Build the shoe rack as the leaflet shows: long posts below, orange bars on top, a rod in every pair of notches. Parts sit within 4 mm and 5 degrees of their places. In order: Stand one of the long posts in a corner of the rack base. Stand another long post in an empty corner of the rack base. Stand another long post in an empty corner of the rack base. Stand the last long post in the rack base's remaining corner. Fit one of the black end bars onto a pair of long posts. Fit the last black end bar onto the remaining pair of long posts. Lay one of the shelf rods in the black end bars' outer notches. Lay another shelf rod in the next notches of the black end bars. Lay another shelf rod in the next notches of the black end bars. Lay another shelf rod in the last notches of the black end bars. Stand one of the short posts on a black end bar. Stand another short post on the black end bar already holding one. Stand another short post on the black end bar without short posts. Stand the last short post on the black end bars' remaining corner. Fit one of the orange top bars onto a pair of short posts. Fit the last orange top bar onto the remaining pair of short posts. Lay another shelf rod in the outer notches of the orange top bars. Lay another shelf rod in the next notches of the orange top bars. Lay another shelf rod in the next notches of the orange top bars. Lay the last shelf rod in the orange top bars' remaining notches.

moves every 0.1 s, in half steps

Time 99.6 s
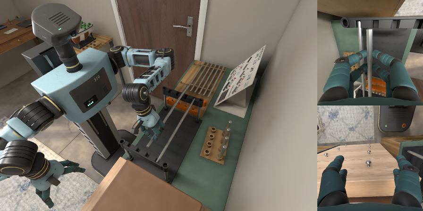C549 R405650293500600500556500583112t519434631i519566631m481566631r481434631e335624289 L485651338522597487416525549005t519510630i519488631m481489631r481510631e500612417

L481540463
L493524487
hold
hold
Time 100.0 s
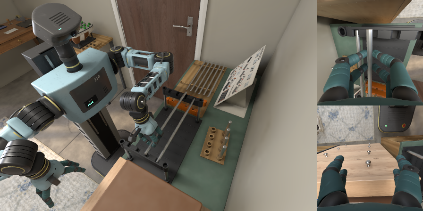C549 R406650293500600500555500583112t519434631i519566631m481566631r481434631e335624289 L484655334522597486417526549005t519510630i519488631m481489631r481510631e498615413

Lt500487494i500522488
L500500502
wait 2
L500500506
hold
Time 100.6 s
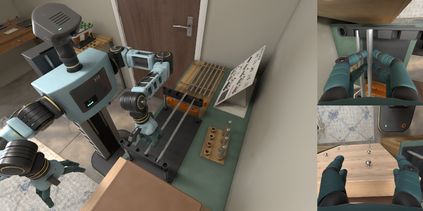C549 R406650293500600500556500583112t519434631i519566631m481566631r481434631e335624289 L484656334522597486417526549005t519510630i519489630m481489631r481510631e498615413

hold
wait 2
L498504504
L498512504498502500500
L498516504
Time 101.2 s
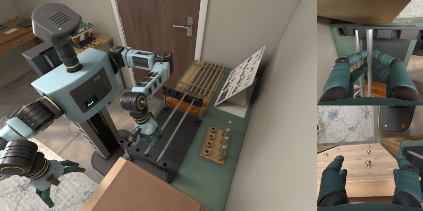C549 R406650293500600500556500583112t519434631i519566631m481566631r481434631e335624289 L484656335522597486417526549005t519510630i519489630m481489631r481510631e499615413

L498518504
L500516506
L501514508502500500500
L500514506
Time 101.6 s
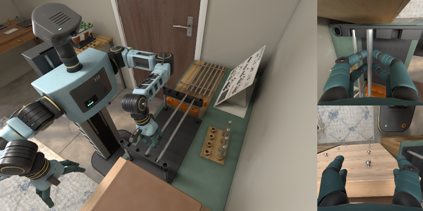C549 R406650293500600500555500583112t519434631i519566631m481566631r481434631e335624289 L484660335521597485417526549005t519510630i519489630m481489631r481510631e499617414

L500516504
L500518502504500498500
L498520502
L498520502506500498500
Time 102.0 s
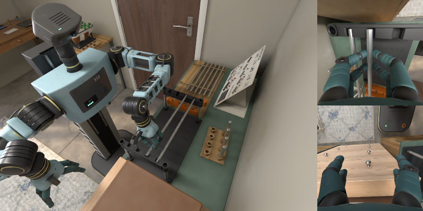C549 R406650293500600500556500583112t519434631i519566631m481566631r481434631e335624289 L484663335522597487417526550005t519510630i519489630m481489631r481510631e499618414

L498518502504500498500
hold
hold
hold
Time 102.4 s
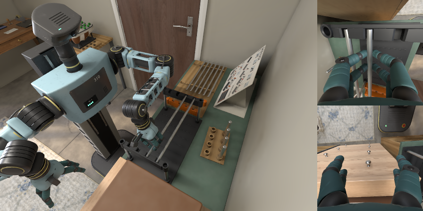C549 R406650293500600500556500583112t519434631i519566631m481566631r481434631e335624289 L484665335523597488417525550005t519510630i519489630m481489631r481510631e499619413

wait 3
Lt500488495i500522489m500523488
hold
hold
Lt500494497i500511495m500512494r500489495
Lt500499500i500499500m500499500r500499500
Lt500502500i500498500m500498500r500502500
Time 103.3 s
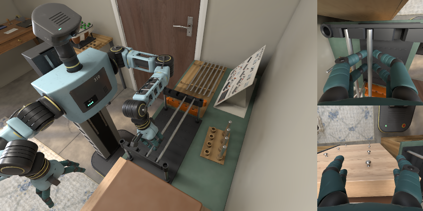C549 R406650293500600500556500583112t519434631i519566631m481566631r481434631e335624289 L484665335523597488417525550008t519511631i519487631m481487631r481512631e499619413

Lt500504500i500496500m500496500r500504500
Lt500506500i500495500m500495500r500506500
Lt500506500i500495500
Lt500504500i500498500
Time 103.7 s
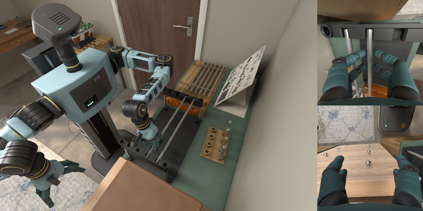C549 R406650293500600500556500583112t519434631i519566631m481566631r481434631e335624289 L484665335523597489417526550019t519517631i519482631m481483631r481517631e498619413

Lm500499500
L498482504
L494452506
L499420518e501460508
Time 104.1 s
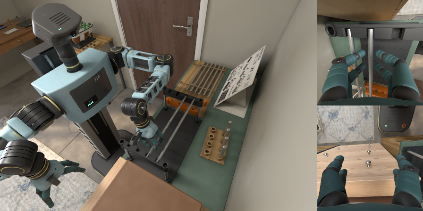C549 R406650293500600500556500583112t519434631i519566631m481566631r481434631e335624289 L483661336523597488417526550020t519518631i519482631m481482631r481518631e498618413

L509398537e506450522
L527406564e518456551
L543434595e531474586
L555468618e535480618
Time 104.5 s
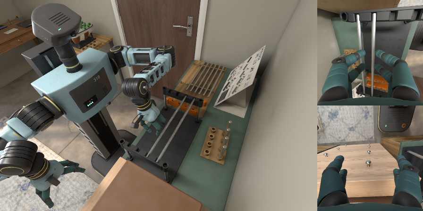C549 R406650293500600500556500583112t519434631i519566631m481566631r481434631e335624289 L488647346523597488418526550020t519518631i519482631m481482631r481518631e501611420

L562496632e533492636
L563510634e523502643
L561516636
L559518636502498502500
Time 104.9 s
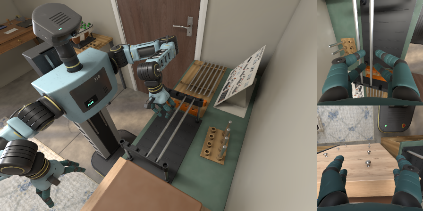C549 R406650293500600500555500583112t519434631i519566631m481566631r481434631e335624289 L497648365523596487418526550020t519518631i519482631m481482631r481518631e506611444

L559518636
L559520636
L557518638
L555518638
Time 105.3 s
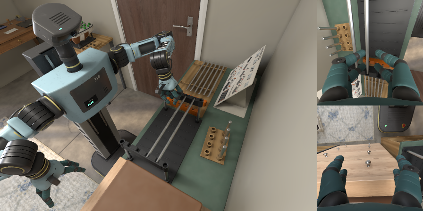C549 R406650293500600500555500583112t519434631i519566631m481566631r481434631e335624289 L508651390523597487417526550020t519518631i519482631m481482631r481518631e502615468

L553518638500500500500
L553518638
L553518638
L551518638
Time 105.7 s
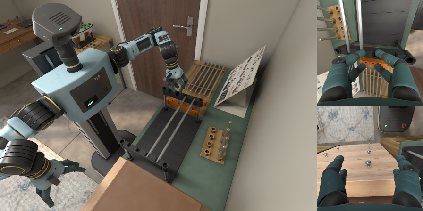C549 R406650293500600500556500583112t519434631i519566631m481566631r481434631e335624289 L517654413523596486417526550020t519518631i519482631m481482631r481518631e490619490

L549518639
L549518639
L547516639
L547516639e418504549
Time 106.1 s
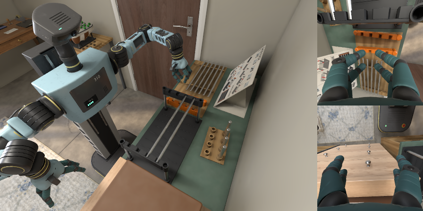C549 R406650293500600500556500583112t519434631i519566631m481566631r481434631e335624289 L526657435522597486417526550020t519518631i519482631m481482631r481518631e473619504

L545518639e425506538
L543528635
L542540631500498500500
L540558623
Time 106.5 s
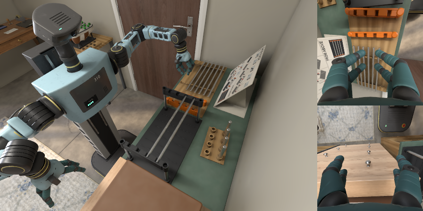C549 R406650293500600500556500583112t519434631i519566631m481566631r481434631e335624289 L533662458522597486417526549020t519518631i519482631m481482631r481518631e461620509

L537578613
L529598594e479504508
L522616575e492504503
L514624549e504506500
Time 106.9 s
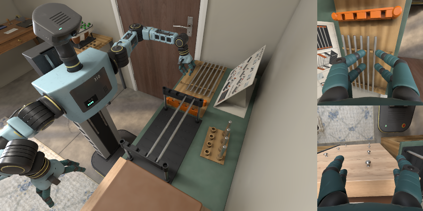C549 R406649293500600500556500583112t519434631i519566631m481566631r481434631e335624289 L538676472522597486417526549020t519518631i519482631m481482631r481518631e457620511

L506620530e512504497
L501594514e514504497
L500554504
L498522500
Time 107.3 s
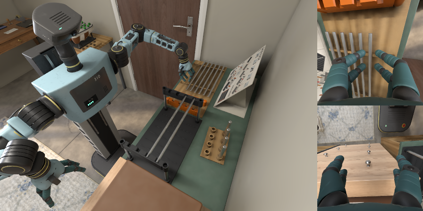C549 R406649293500600500555500583112t519434631i519566631m481566631r481434631e335624289 L539693476522597487417526549020t519518631i519482631m481482631r481518631e458621510

L498506500
hold
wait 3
L498498498
L498498496
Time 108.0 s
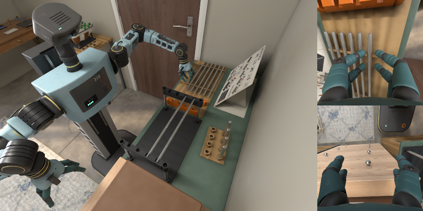C549 R406650293500600500556500583112t519434631i519566631m481566631r481434631e335624289 L539694476522597487417526549020t519518631i519482631m481482631r481518631e458621510

hold
hold
hold
L507512508
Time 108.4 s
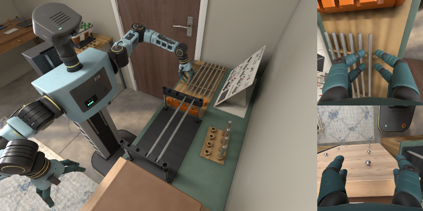C549 R406650293500600500556500583112t519434631i519566631m481566631r481434631e335624289 L539694475522597487417526549020t519518631i519482631m481482631r481518631e458621510

L515526515
L519536515
L517538509502500500500
L510536501
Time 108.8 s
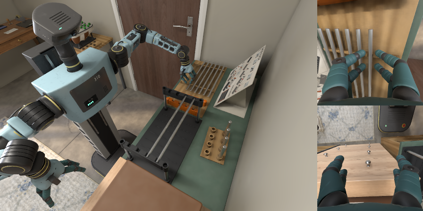C549 R406649293500600500555500583112t519434631i519566631m481566631r481434631e335624289 L542700477522597487417526549020t519518631i519482631m481482631r481518631e462621509

L506534498
L506532496
L506532496500500500500
L504522498
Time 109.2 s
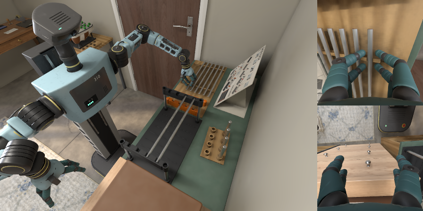C549 R406650293500600500556500583112t519434631i519566631m481566631r481434631e335624289 L543705477522597487417525549020t519518631i519482631m481482631r481518631e465622508

hold
hold
hold
Lt500496500i500504500m500505500r500494500
hold
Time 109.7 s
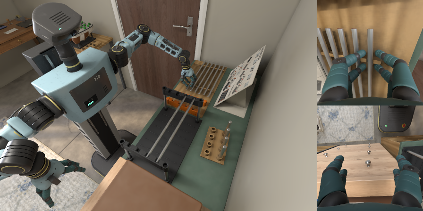C549 R406650293500600500556500583112t519434631i519566631m481566631r481434631e335624289 L544706477522597487417525549017t519517631i519484631m481484631r481516631e466622507

Lt500496500i500504500m500505500
Lt500496500i500504500m500505500r500494500
Lt500496500i500504500m500505500r500494500
Lt500496500i500504500m500500499r500499499
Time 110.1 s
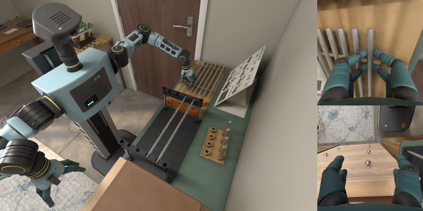C549 R406650293500600500556500583112t519434631i519566631m481566631r481434631e335624289 L544706477522597487417525549009t519513631i519487631m481487632r481512632e466622507

Lt500498499i500504499m500505498r500494498
Lt500493497i500512495m500514494r500485493
Lt500488494i500520490m500522490r500478489
Lt500487493i500522488m500523488r500476487
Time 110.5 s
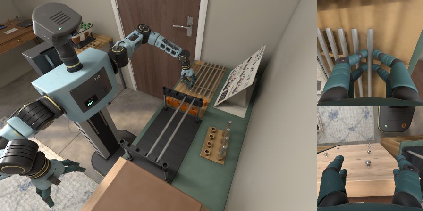C549 R406650293500600500556500583112t519434631i519566631m481566631r481434631e335624289 L544706477522597487417525549006t519511630i519489631m481489631r481511631e466622507

Lt500487494i500521489
Lr500477488
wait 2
L498474500
L498444500
L496408496
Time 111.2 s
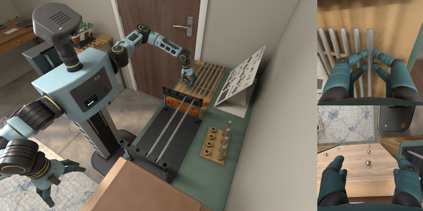C549 R406650293500600500556500583112t519434631i519566631m481566631r481434631e335624289 L544703477522597487417525549006t519511630i519489630m481489631r481511631e465621508

L493384490e469498514
L488370479e473502512
L483366467
L478372450
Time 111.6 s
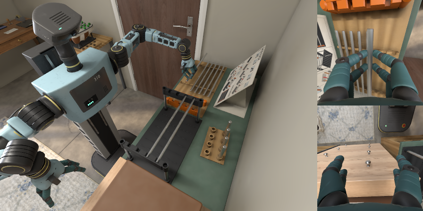C549 R406649293500600500556500583112t519434631i519566631m481566631r481434631e335623289 L542683474522597487417526549005t519511630i519489630m481489631r481511631e460621510

L471382436
L463396417
L456410403
L451428391
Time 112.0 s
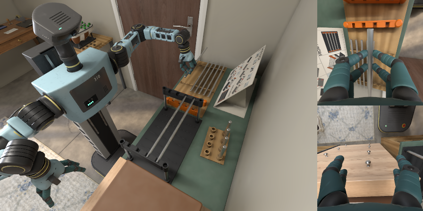C549 R406650293500600500556500583112t519434631i519566631m481566631r481434631e335623289 L537665461522597487417526549005t519511630i519489630m481489631r481511631e461620509

L449444384
L446460378
L444472374
L442482372498500500500
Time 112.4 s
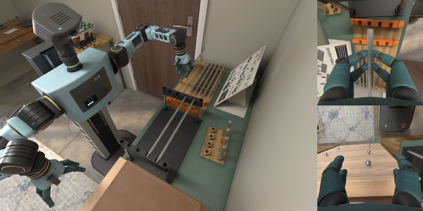C549 R406650293500600500556500583112t519434631i519566631m481566631r481434631e335623289 L529657442522597488417525549005t519511630i519489630m481489631r481511631e469620506

L440486370
L440488372
L438488372
L436490373
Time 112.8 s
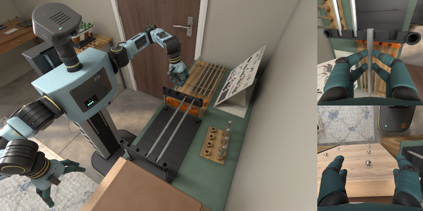C549 R406650293500600500556500583112t519434631i519566631m481566631r481434631e335624289 L521655423522597487417526549005t519511630i519489630m481489631r481511631e482619497

L434490373e585492407
L434490375e582486395
L434488377e576482388
L432488379e567482378
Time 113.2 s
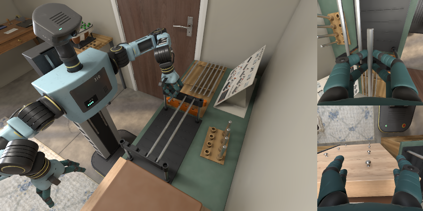C549 R406650293500600500556500583112t519434631i519566631m481566631r481434631e335624289 L509653399522597487417526549005t519511630i519489630m481489631r481511631e496618481

L430488379e556480371
L428490379
L428488379
L427488381
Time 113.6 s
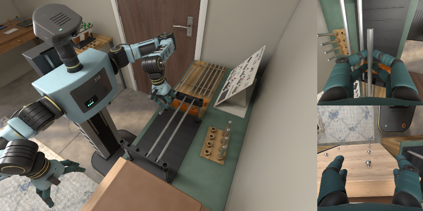C549 R406650293500600500556500583112t519434631i519566631m481566631r481434631e335624289 L499652381522597488416525549005t519511630i519489630m481489631r481511631e505614458

L425488381
L423490384496502500500
L423490384e481480363
L423492386e472480372
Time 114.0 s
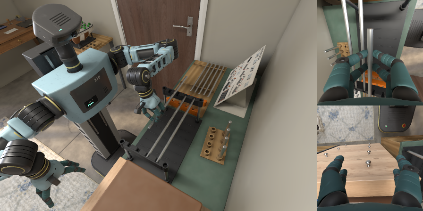C549 R406650293500600500556500583112t519434631i519566631m481566631r481434631e335624289 L485650359522597487417525549005t519511630i519489630m481489631r481511631e505611434

L425496389498500500500e462482377
L437520411e467498404
L455540437
L475540468
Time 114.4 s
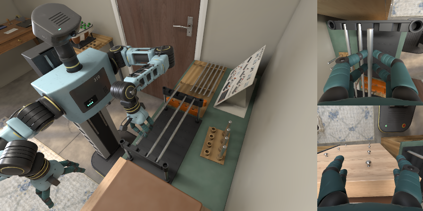C549 R405650292500600500556500583112t519434631i519566631m481566631r481434631e335624289 L474652342522597487416525549005t519511630i519489630m481489631r481511631e499610416

L489524487
Lt500489495
hold
hold
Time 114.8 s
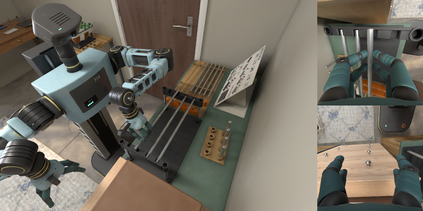C549 R406650293500600500555500583112t519434631i519566631m481566631r481434631e335624289 L473655341522597486417526549006t519511630i519489630m481489631r481511631e498611414

hold
hold
hold
L502498506
hold
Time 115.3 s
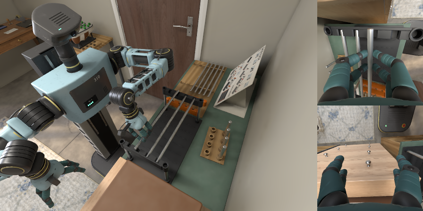C549 R406650293500600500556500583112t519434631i519566631m481566631r481434631e335624289 L473655341522597486417526549006t519511630i519489630m481489631r481511631e499611414

L500500506
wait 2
L500498504
hold
L500502504
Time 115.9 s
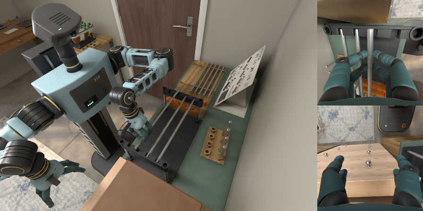C549 R406650293500600500556500583112t519434631i519566631m481566631r481434631e335624289 L473656341522597486417526549006t519511630i519489630m481489631r481511631e499611415

L498508502
L498514502498500502500
L498516502
L500516504
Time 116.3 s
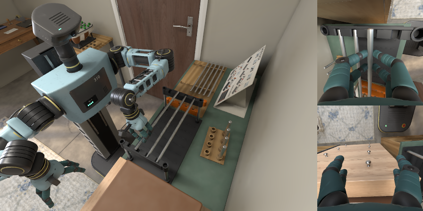C549 R406650293500600500556500583112t519434631i519566631m481566631r481434631e335624289 L473658341521597485416525548006t519511630i519489630m481489631r481511631e499613415

L502516506
L501516508502500498500
L500516506
L500518504504500498500
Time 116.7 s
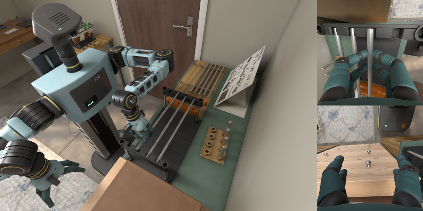C549 R406650293500600500555500583112t519434631i519566631m481566631r481434631e335624289 L474661342521597486416526549006t519511630i519489630m481489631r481511631e500614416

L500518502504500498500
L498520502504500498500
L498518502504500498500
L498514502504500498500
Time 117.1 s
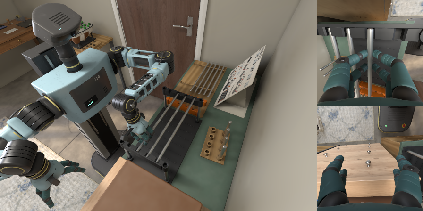C549 R406650293500600500556500583112t519434631i519566631m481566631r481434631e335624289 L474664341522597488417525549006t519511630i519489630m481489631r481511631e499615414

hold
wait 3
Lt500494498i500511495m500512495r500488494
Lt500499500i500501500m500499500r500501500
Lt500502500i500498500m500498500r500502500
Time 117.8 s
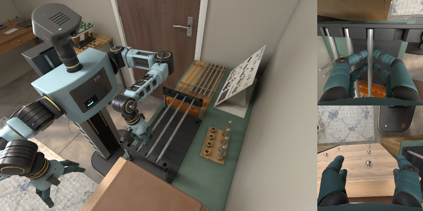C549 R406650293500600500556500583112t519434631i519566631m481566631r481434631e335624289 L474665341523597489417525549008t519512630i519488631m481488631r481512631e499615414

Lt500504500i500496500m500496500r500504500
L500500504m500497500
Li500497500
Lt500501500m500497500r500503500
Lt500502501i500498501
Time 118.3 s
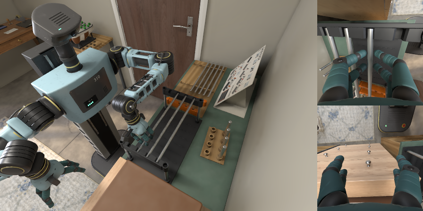C549 R406650293500600500556500583112t519434631i519566631m481566631r481434631e335624289 L474665341523597489417525549015t519516630i519484631m481484631r481516631e499615414

L498482504
L494454504i500498500
L501422516t500501500i500499500
L514398531e506452530
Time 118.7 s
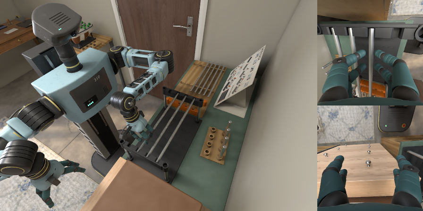C549 R406650293500600500556500583112t519434631i519566631m481566631r481434631e335624289 L473659342523597489417525549019t519517631i519482631m481482631r481518632e499613414

L535404558
L557432586
L572468607500500500500
L581496616
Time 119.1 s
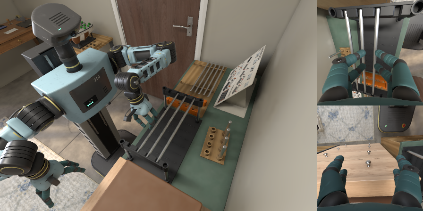C549 R406650293500600500556500583112t519434631i519566631m481566631r481434631e335624289 L481647353523597488417526549019t519518631i519482631m481482631r481518632e503608427

L584510620
L582516622e511522642
L580518624
L578518626
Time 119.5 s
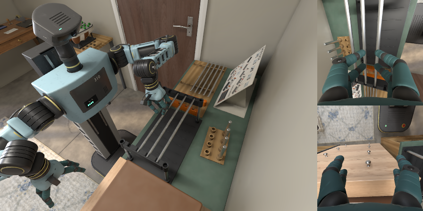C549 R406650293500600500555500583112t519434631i519566631m481566631r481434631e335624289 L495648373523597487417526549019t519518631i519482631m481482631r481518632e506612451

L578518626
L576518627
L574518627500500500500
L572518629
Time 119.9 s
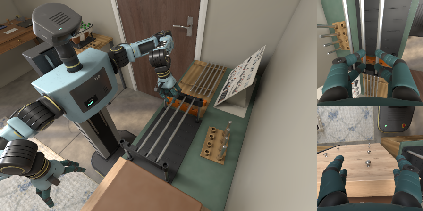C549 R406650293500600500555500583112t519434631i519566631m481566631r481434631e335624289 L506651391523597487417526549019t519518631i519482631m481482631r481518632e500617474

L570518629
L568518629
L566518629
L566518631
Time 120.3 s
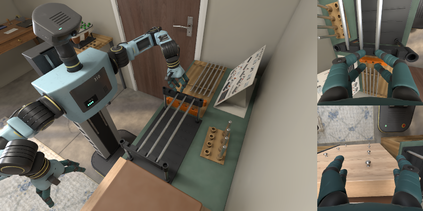C549 R406650293500600500556500583112t519434631i519566631m481566631r481434631e335624289 L519654414522597487417526550019t519518631i519482631m481482631r481518632e487619493

L564516631
L562516632
L560518632e433506547
L558520632500500500500
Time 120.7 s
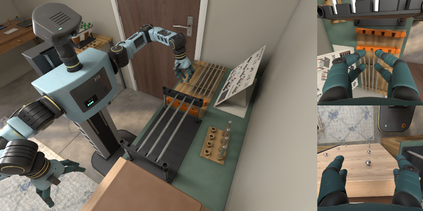C549 R406650293500600500555500583112t519434631i519566631m481566631r481434631e335624289 L530657436522597487417526550019t519518631i519482631m481482631r481518632e473619504

L556528630
L554538626
L551558618
L546578605
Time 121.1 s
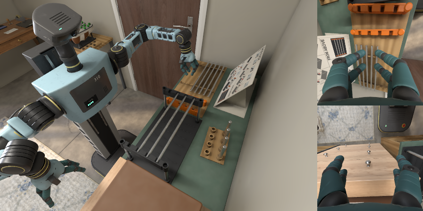C549 R406650293500600500556500583112t519434631i519566631m481566631r481434631e335624289 L539662455522597486417526550019t519518631i519482631m481482631r481518632e465620508

L537600587
L527616568e498506502
L518622549e504506500
L510618529e512508497
